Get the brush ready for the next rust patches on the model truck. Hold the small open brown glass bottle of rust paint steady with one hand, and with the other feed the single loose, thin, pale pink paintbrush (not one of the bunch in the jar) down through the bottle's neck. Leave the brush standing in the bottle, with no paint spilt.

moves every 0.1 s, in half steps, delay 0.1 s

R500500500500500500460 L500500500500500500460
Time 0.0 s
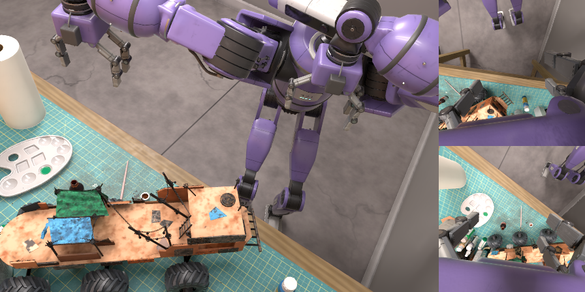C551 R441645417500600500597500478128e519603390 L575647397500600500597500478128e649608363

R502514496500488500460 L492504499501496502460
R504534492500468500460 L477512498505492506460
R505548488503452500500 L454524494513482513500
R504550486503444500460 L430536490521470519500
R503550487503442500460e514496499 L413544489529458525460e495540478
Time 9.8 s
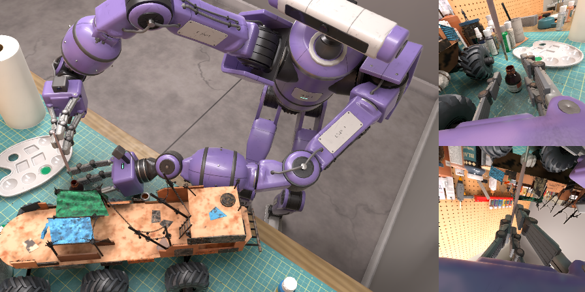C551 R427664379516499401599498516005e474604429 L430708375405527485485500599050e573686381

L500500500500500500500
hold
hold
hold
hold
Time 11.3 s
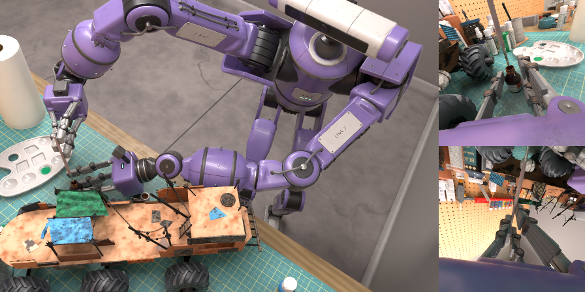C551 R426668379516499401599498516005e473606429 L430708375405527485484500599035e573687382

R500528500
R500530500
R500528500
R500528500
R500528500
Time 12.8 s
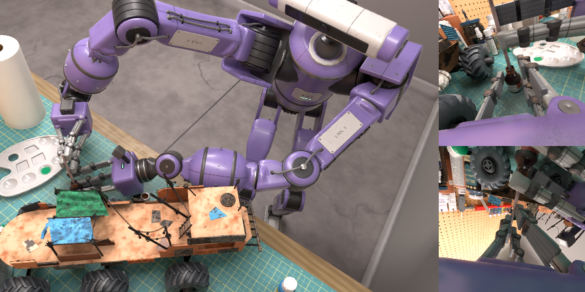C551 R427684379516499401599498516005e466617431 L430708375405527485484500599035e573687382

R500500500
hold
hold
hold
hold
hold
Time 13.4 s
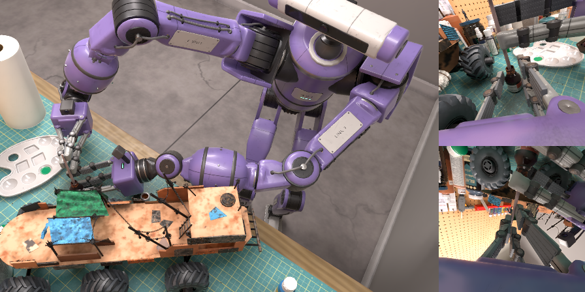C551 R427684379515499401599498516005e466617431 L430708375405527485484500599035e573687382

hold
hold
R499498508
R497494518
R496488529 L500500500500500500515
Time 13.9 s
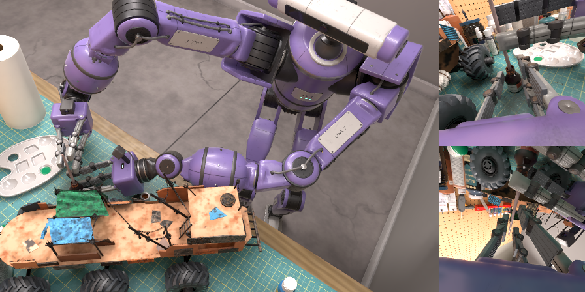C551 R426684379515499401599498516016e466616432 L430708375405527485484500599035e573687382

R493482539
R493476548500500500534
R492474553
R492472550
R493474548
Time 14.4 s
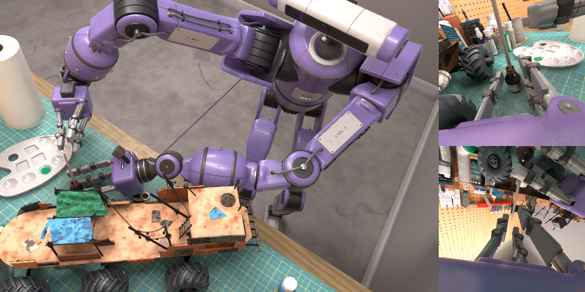C551 R425678391515499401599498515019e466614434 L430708375405527485485500599046e573687382

R493478542 L507498502
R494484534 L519496505
R497488521 L532492510
L544486518e540512470
L550484523e543516470
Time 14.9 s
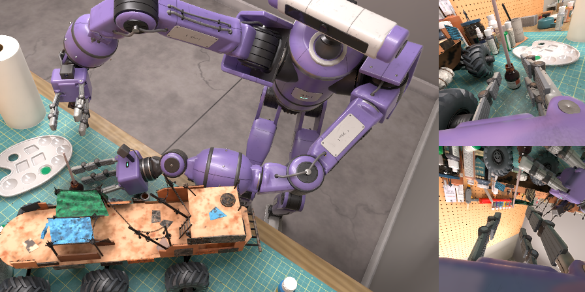C551 R423673401515500401599498515050e466613436 L434707377405527485484500599050e577689379

L551484528e543534483
L546486527e537550498
L538488521e528552508
R500500500 L524494514e517538512
L509496505e508516506
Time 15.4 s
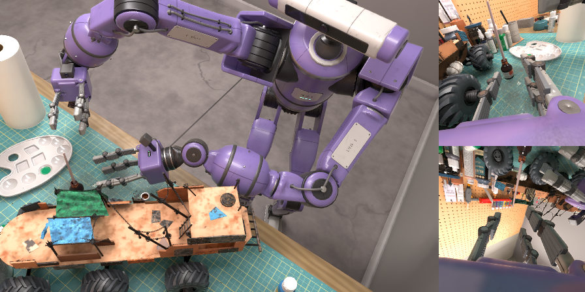C551 R423673401515499401599498516050e466613436 L447703383405527485484500599050e587699375

Le500504503
hold
hold
hold
hold
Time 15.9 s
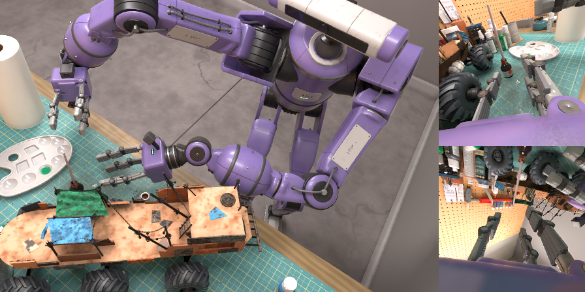C551 R423673401515499401599498515050e466613437 L448703384405527485484500599050e588701376

hold
hold
hold
hold
hold
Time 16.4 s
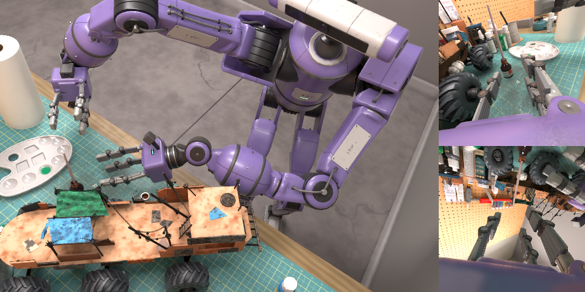C551 R423673401515499401599498515050e466613437 L448703384405527485484500599050e588701376

done
